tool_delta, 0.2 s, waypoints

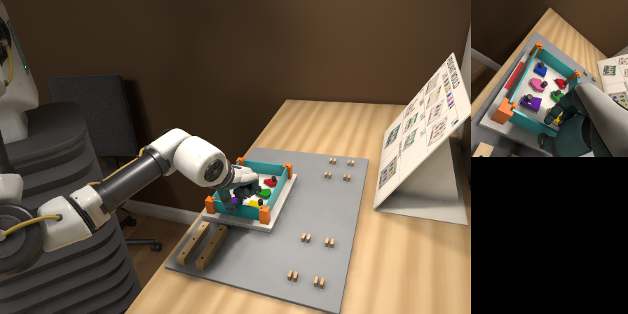R -50 497 659, 4 100 7, 49 -8 87, 5, tips 15 32 124, 16 62 125, 6 43 74, -10 40 65, -21 39 60. Base. Camera 559, -5 49 87, 99 10 0

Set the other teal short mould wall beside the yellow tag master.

R498502478500500500522t500484500i499515500m500500500r500500500l500500500 B500500500
